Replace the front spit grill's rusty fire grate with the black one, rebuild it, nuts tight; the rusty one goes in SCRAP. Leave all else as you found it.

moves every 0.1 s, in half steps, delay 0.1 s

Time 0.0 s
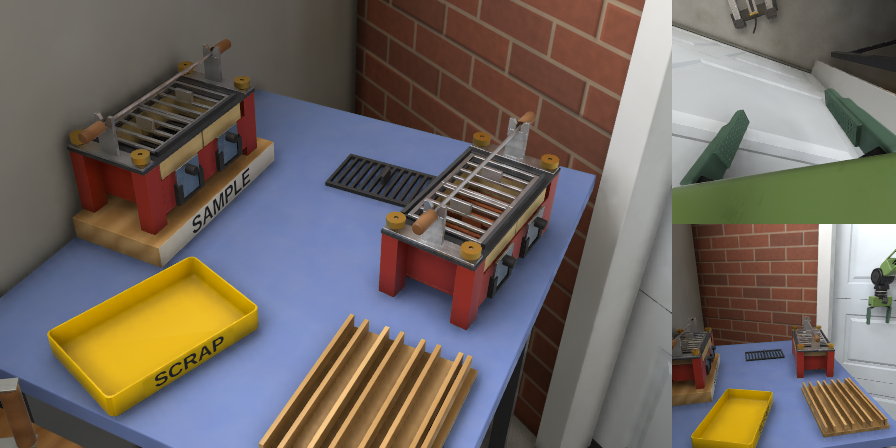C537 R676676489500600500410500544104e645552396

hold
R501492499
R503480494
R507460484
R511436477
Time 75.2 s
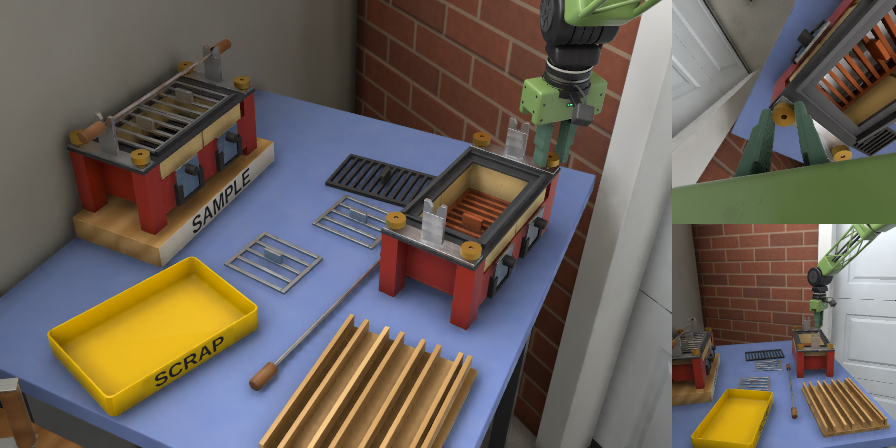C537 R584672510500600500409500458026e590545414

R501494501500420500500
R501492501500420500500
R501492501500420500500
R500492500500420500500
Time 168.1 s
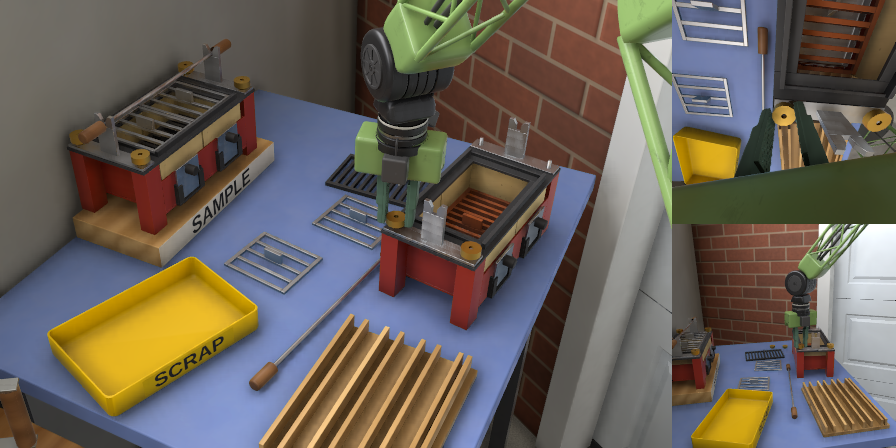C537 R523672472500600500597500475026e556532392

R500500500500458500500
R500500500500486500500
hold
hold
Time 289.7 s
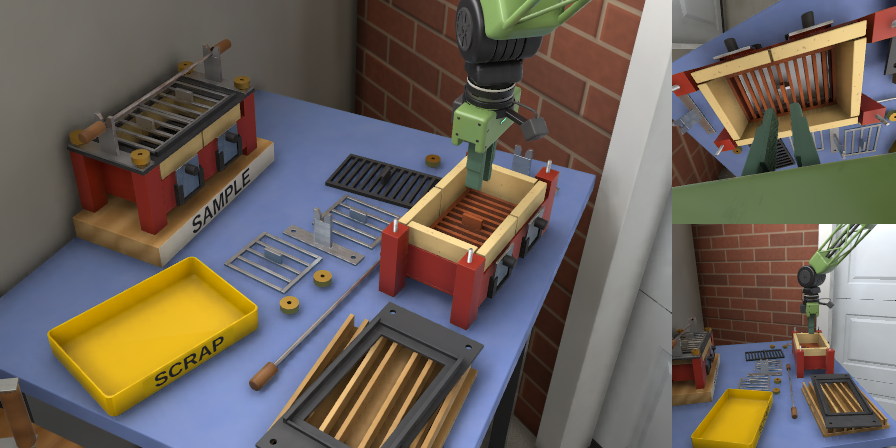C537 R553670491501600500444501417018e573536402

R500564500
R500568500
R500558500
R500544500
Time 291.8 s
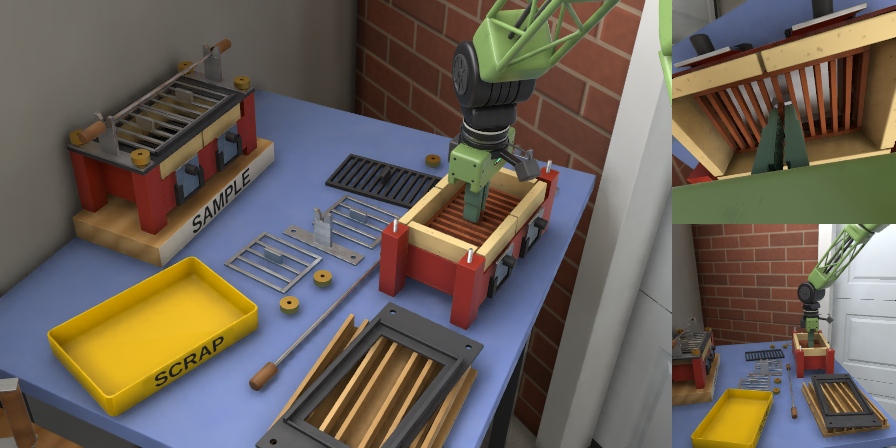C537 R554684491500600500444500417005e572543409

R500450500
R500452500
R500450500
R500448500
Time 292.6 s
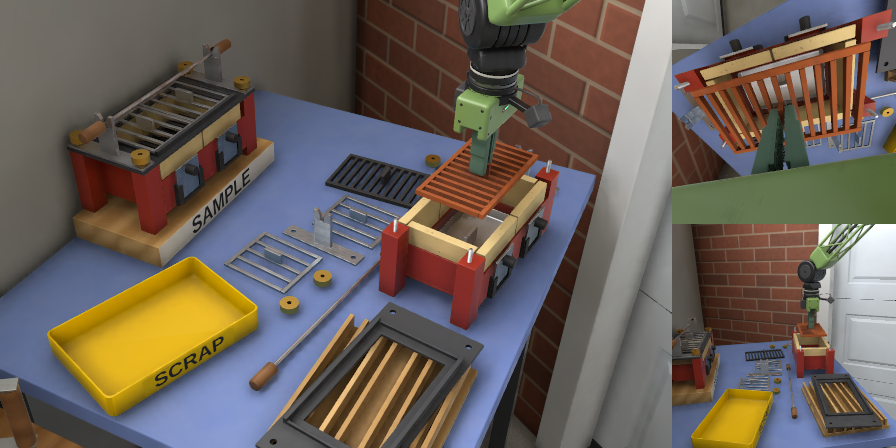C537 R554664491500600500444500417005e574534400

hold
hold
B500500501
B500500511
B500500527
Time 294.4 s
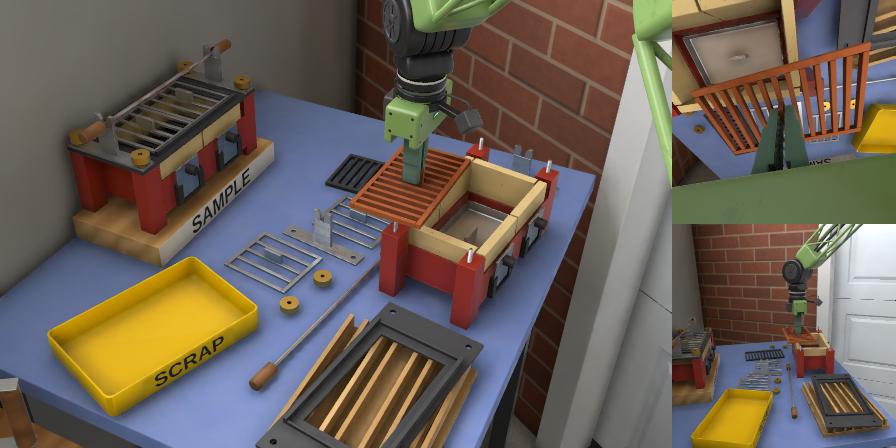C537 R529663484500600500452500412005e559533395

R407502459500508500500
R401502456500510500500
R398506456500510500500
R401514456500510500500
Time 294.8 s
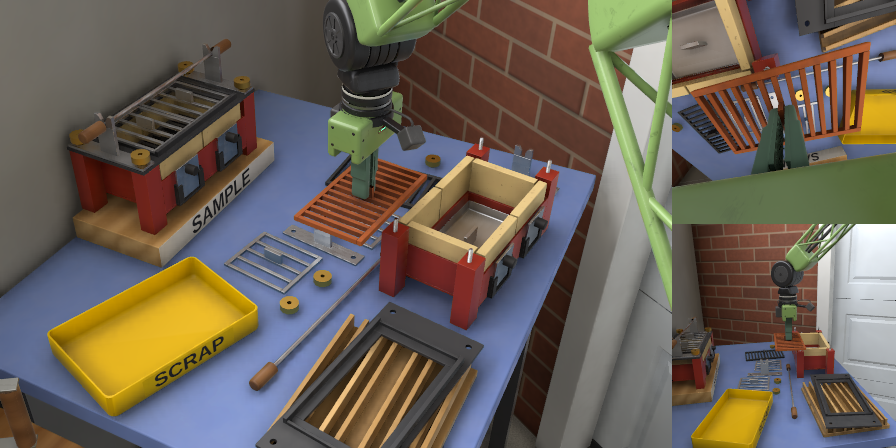C537 R512664476500600500447500415005e548533390

R404520456499510501500
R405526457499508501500
R406530460500508500500
R404532459500510500500
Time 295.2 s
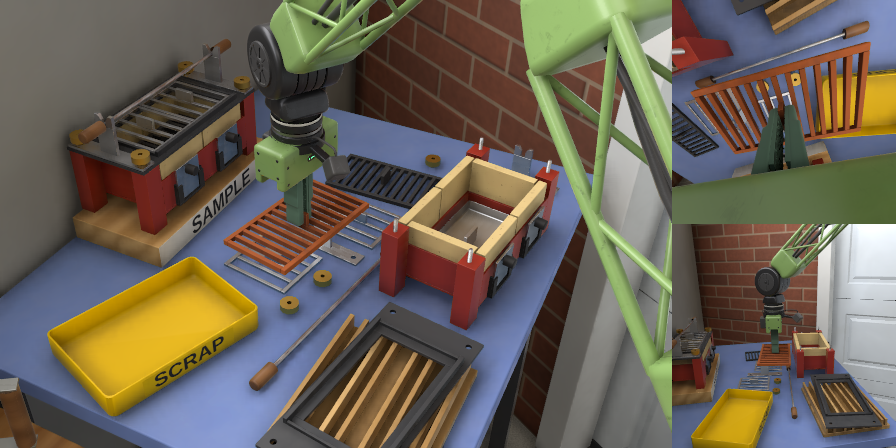C537 R487669465500600499440499420005e535536387

R405534457501510501500
R407534459501508501500
R408532457500508500500
R407532459500508500500
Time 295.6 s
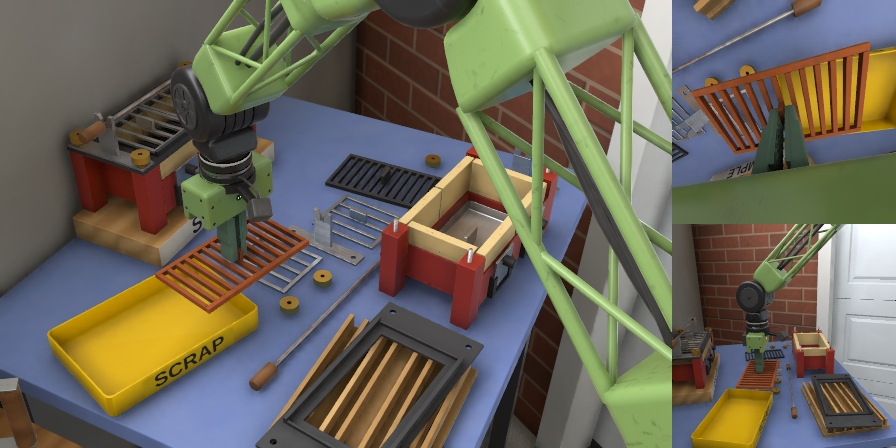C537 R469677457500600500435500424005e521542385

R411530460500508500500
R421528464499508501500
R443520476499506501500
R466508484
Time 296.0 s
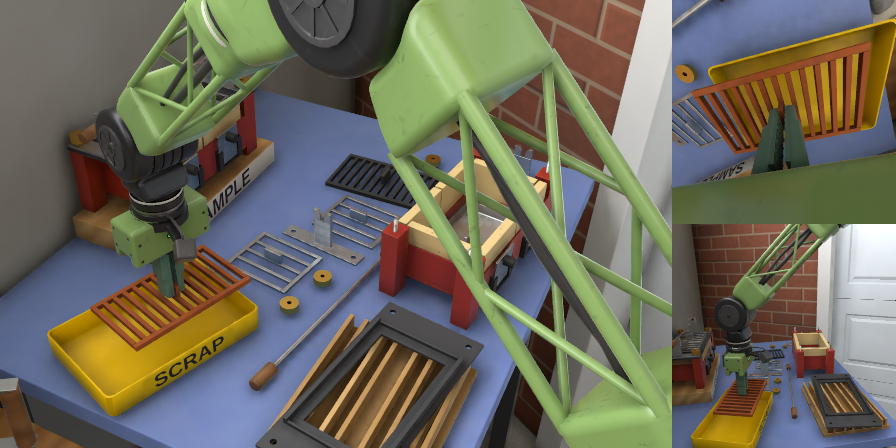C537 R447685447500600499429500429005e508549382

R486502492501502501500
hold
R501494501500500500500
hold
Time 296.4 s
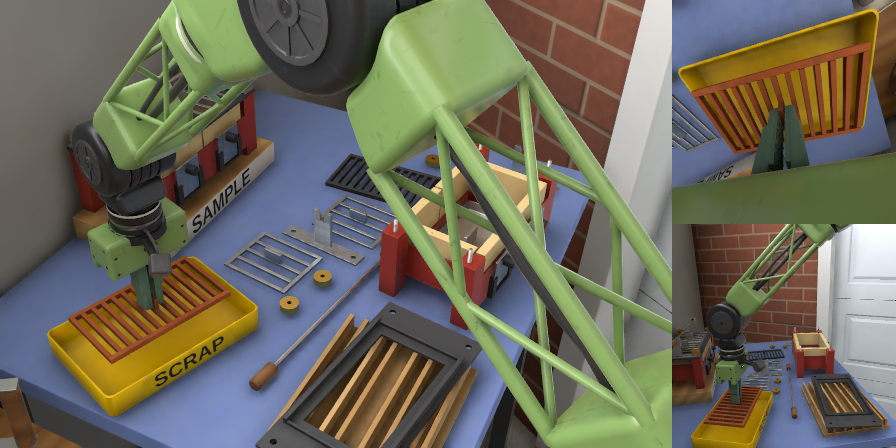C537 R442687445500600500428500431005e505551381

hold
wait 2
R500506500
R499518501
R499534501
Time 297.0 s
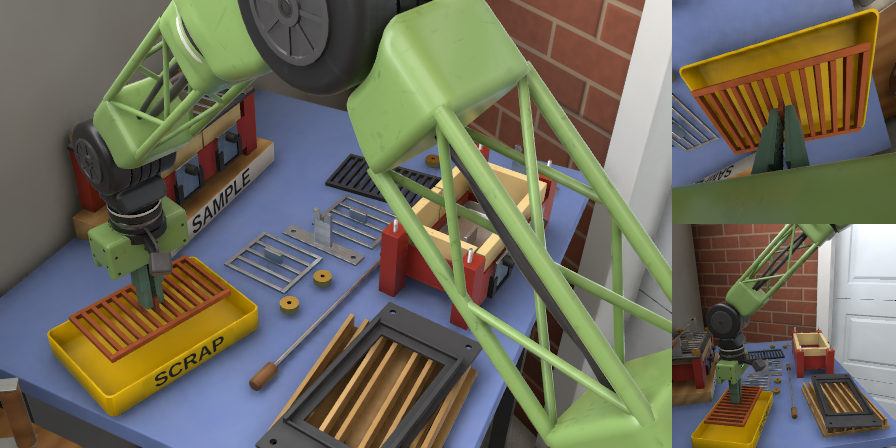C537 R442687445500600500428500430005e505551381

R500546500
R500548500
R501540501
R501524501
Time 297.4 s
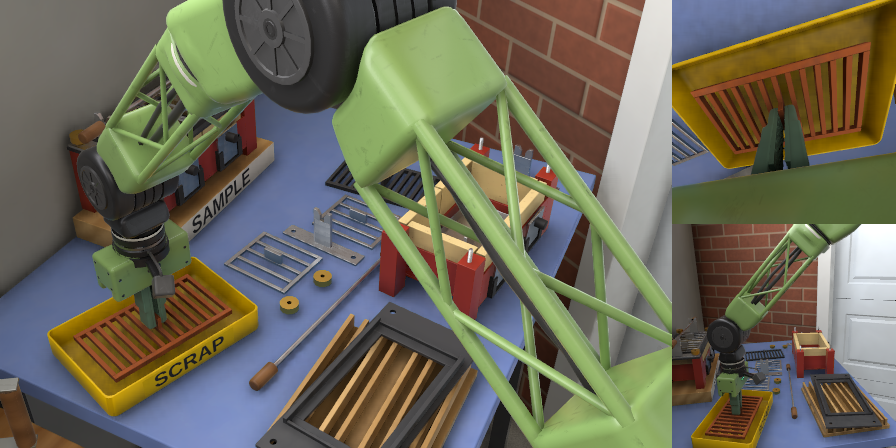C537 R442696446500600500428500430005e502556384

R500516500
hold
hold
R500498500
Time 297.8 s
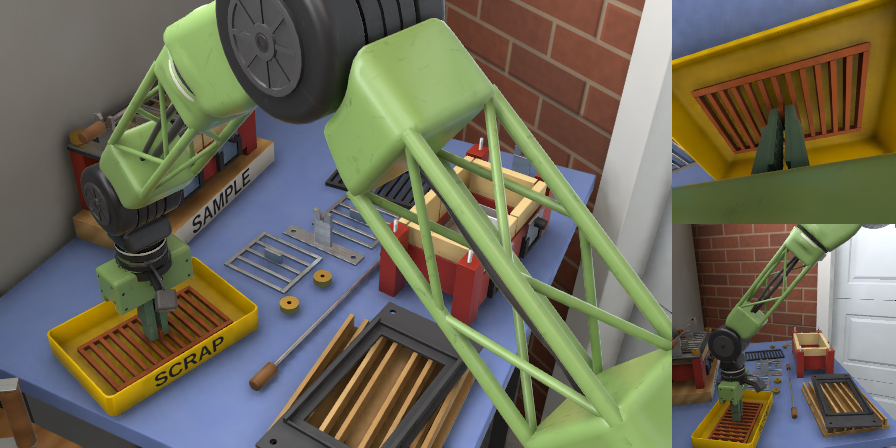C537 R442701446500600500428500430005e501559385

hold
R500500500500500500510
R500500500500500500509
hold
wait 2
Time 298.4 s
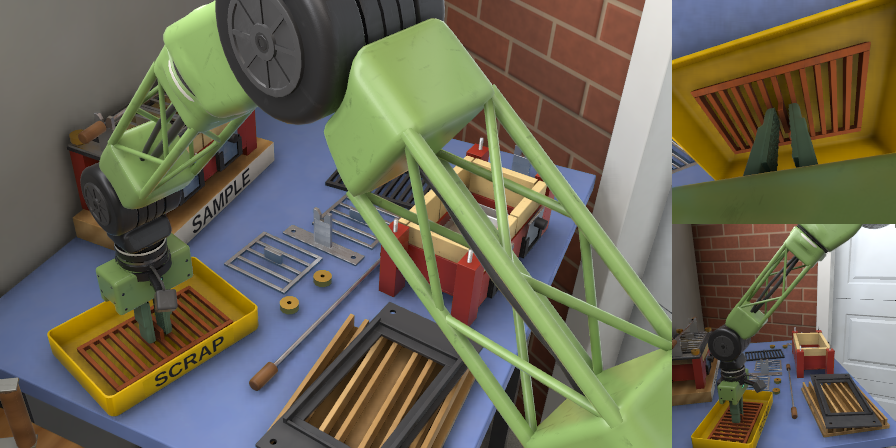C537 R442701446500600500428500430015e500559385

hold
R500486500
R501470501500502500500
R507450507500508500500
R518440519500514500500
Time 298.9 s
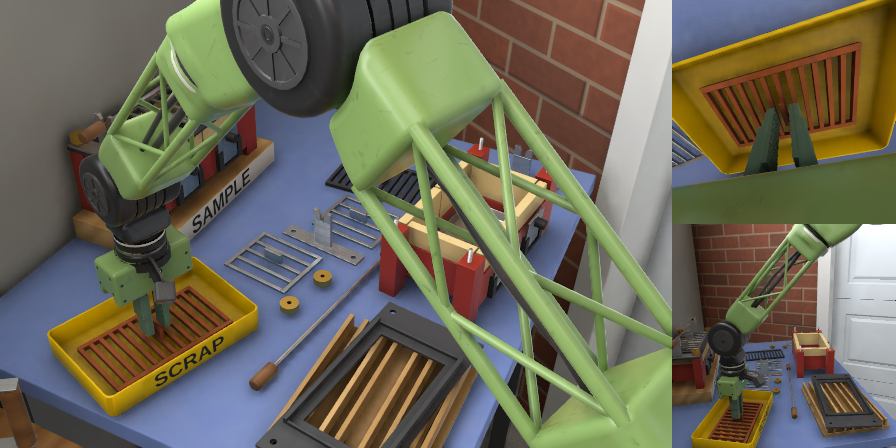C537 R442698446500600500428500431015e502557384

R541450547500522500500
R561470572500528500500
R569486582500530500500
R570488583500530500500
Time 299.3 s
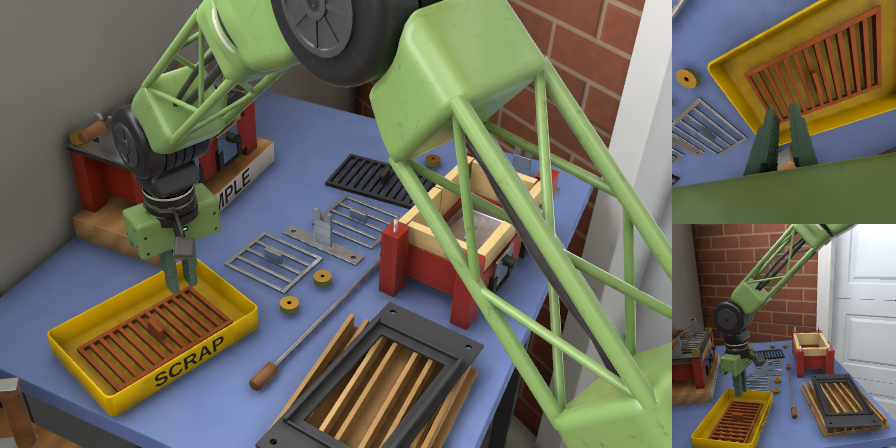C537 R453688458500600500416500446015e510553387

R570490583500528500500
R572492584500528500500
R572488581500530500500
R570490583501530499503
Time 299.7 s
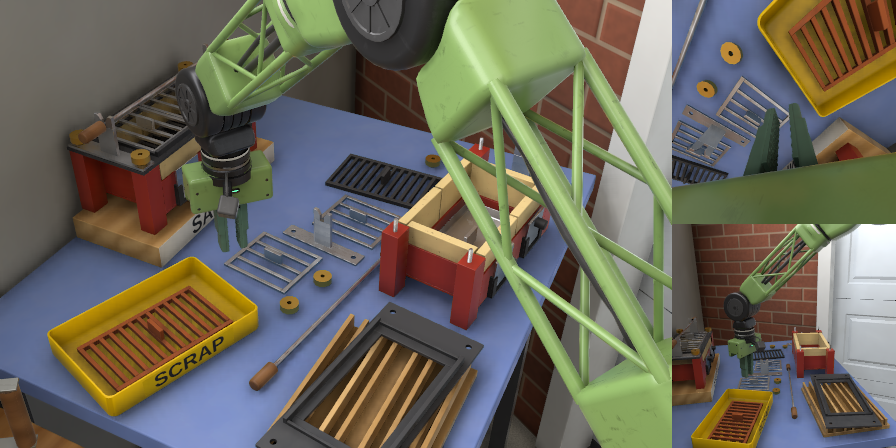C537 R466686474500600500407500463015e520555397

R570490583501528499500
R572492581500528500500
R572496584500530500500
R572498584501530499500
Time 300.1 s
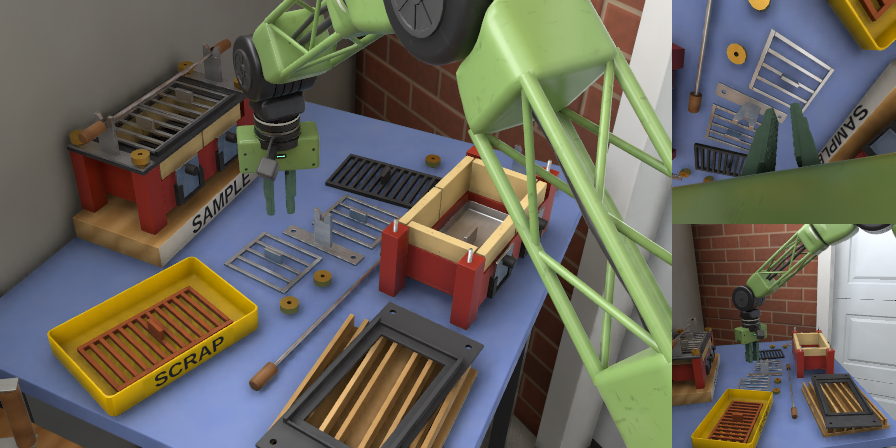C537 R484683495500600499401500488018e530559407

R570500583503528500500
R570502583501528501500
R572506584500528500500
R572508584500530500500
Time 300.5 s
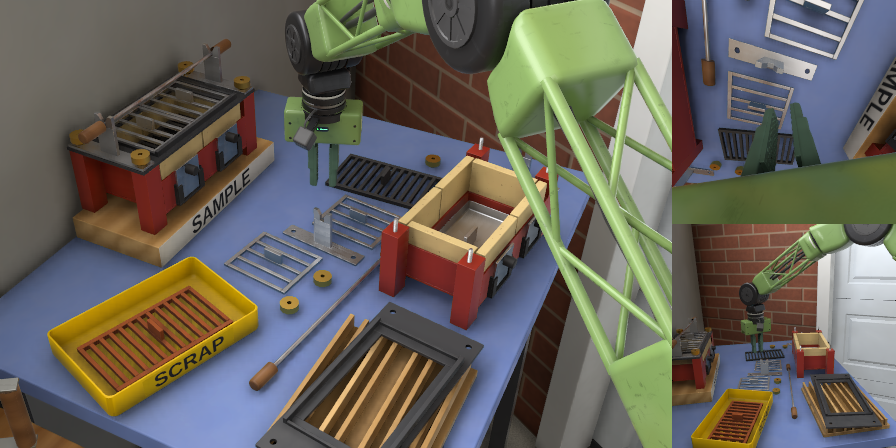C537 R500683513500600500401500510018e539566417

R570510583500530500500
R570510580501528499500
R567510577501526499500
R560508570500524500500
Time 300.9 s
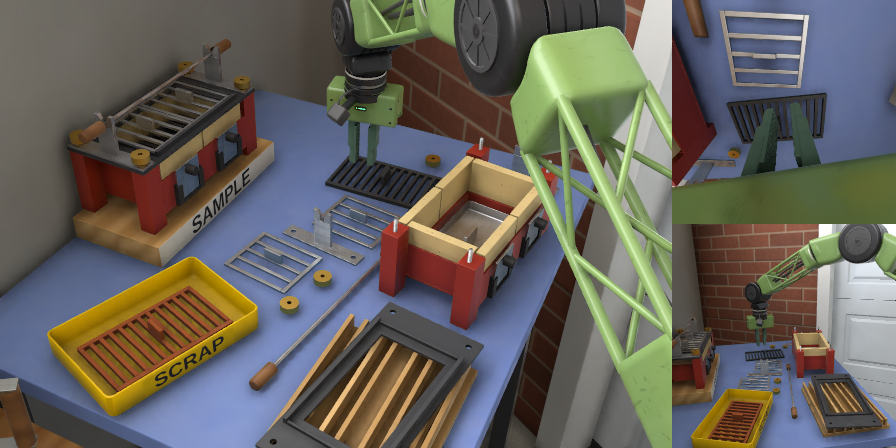C537 R515685531500600500405500532018e548578428

R544506553501518501500
R525504532503512500500
R512500514
hold
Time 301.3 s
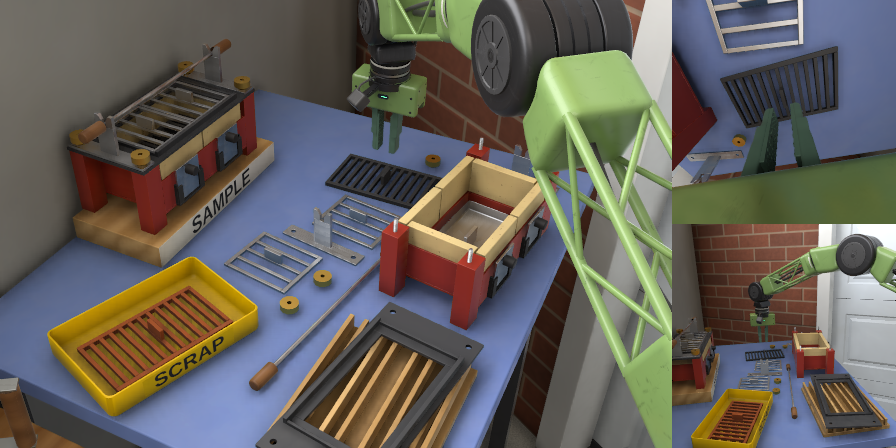C537 R524686541500600500410500543018e554588435

R500498500500500500500
R499500499
hold
hold
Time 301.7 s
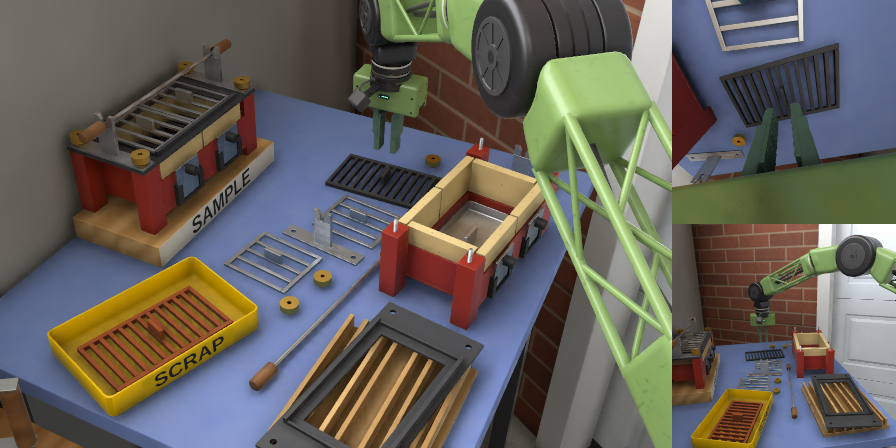C537 R524686542500600500410500543018e554588436

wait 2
R500508500
R501520499
R501538499
R500552500
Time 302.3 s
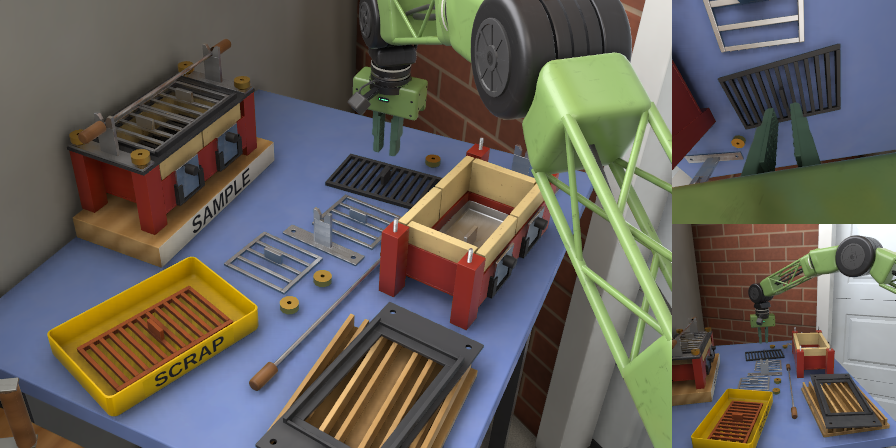C537 R524689541500600500410500543018e554589436

R500556500
R500548500
R501532501
R500522500
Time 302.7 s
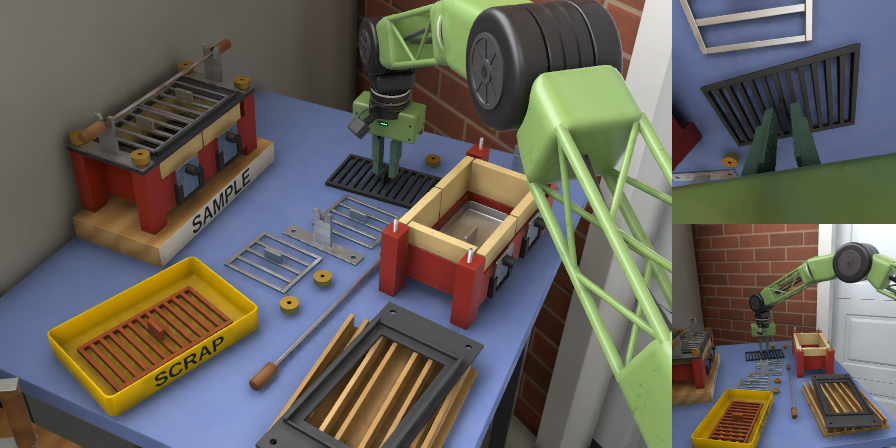C537 R524700541500600500410500543018e554594438

hold
R500502500
R500500500500500500482
hold
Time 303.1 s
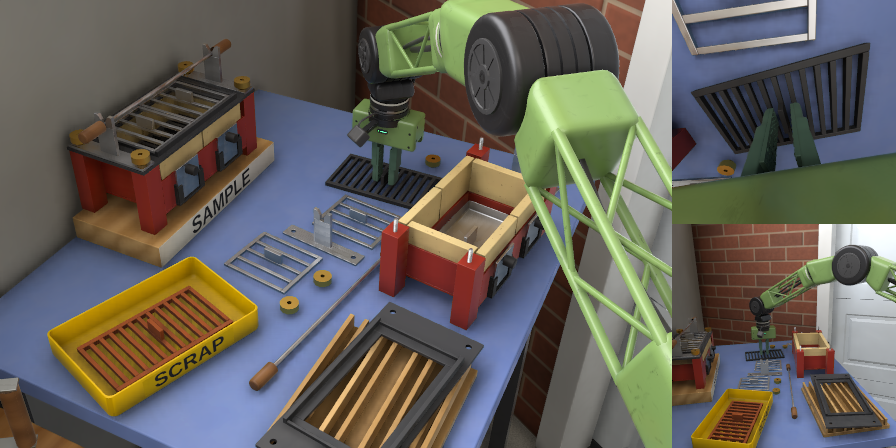C537 R524702541500600500410500543018e553595439

hold
hold
hold
hold
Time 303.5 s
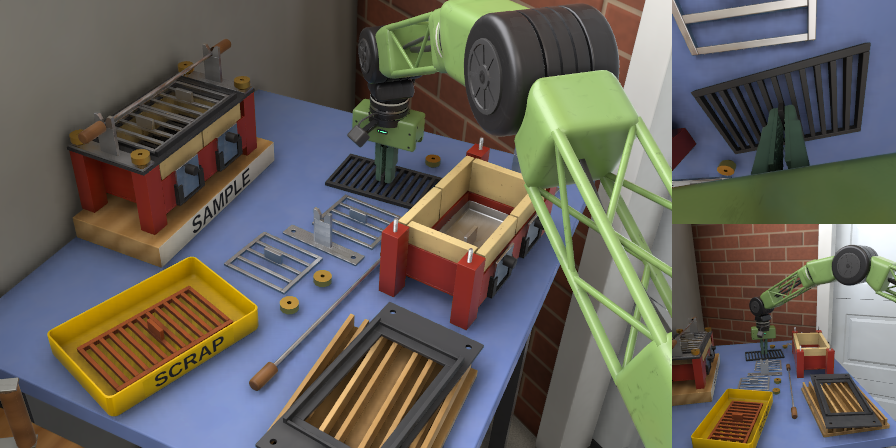C537 R524702541500600500410500543006e553595439

hold
hold
R500490500
R500474500
R501446499500498500500
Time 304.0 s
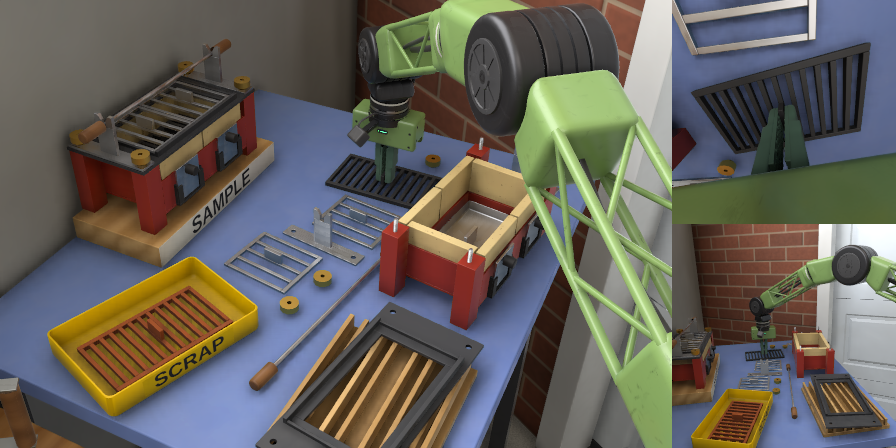C537 R524702541500600500410500543005e553595439

R504422496500496500500
R507402490500492500500
R509398484500488500500
R514400477500482500500
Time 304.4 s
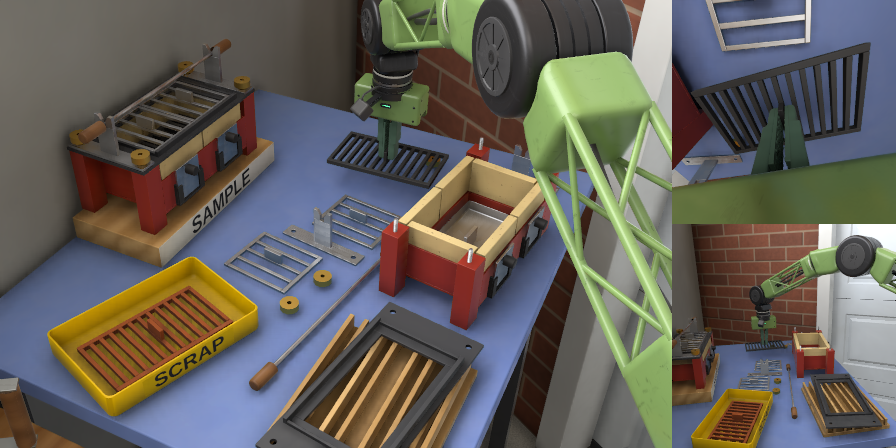C537 R525690541500600500409500541005e555587435

R520408467500474500500
R530428448500458500500
R540450428500444500500
R547472418500436500500
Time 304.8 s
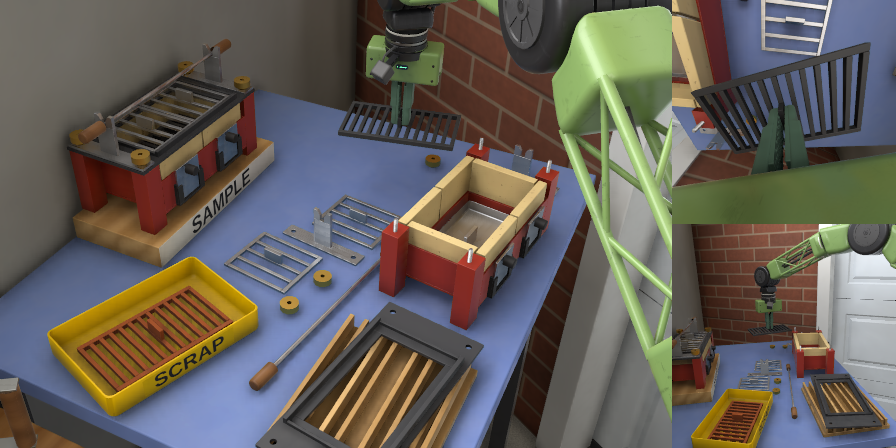C537 R528670534500600500403500524005e559569426

R551484416499432499500
R553494415499432499500
R551496414499432499500
R551496414500430500500
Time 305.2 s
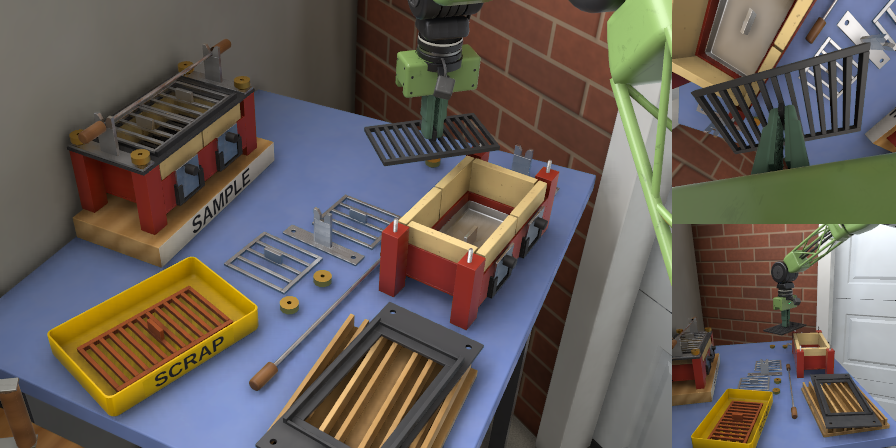C537 R540665514500600500405500468005e565550414

R549502417499432501500
R545514427497442500500
R535526440499452499500
R520528464499470499500
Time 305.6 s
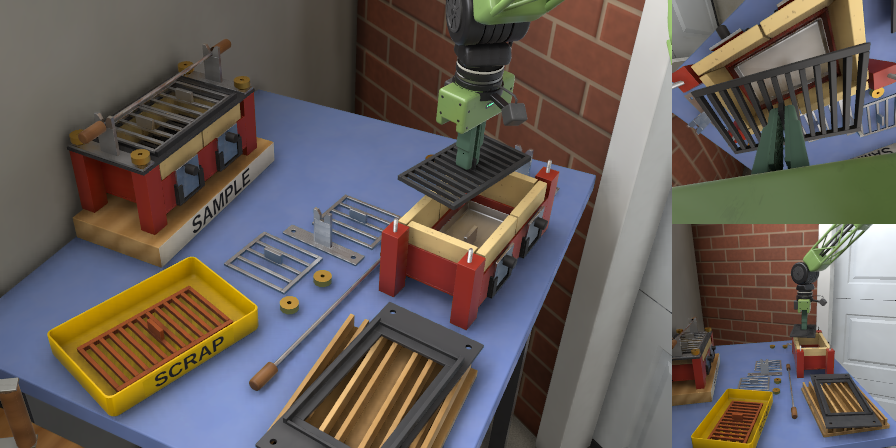C537 R550666498499600500429500430005e572538403

R508522486500488500500
R501512499
hold
R500496500
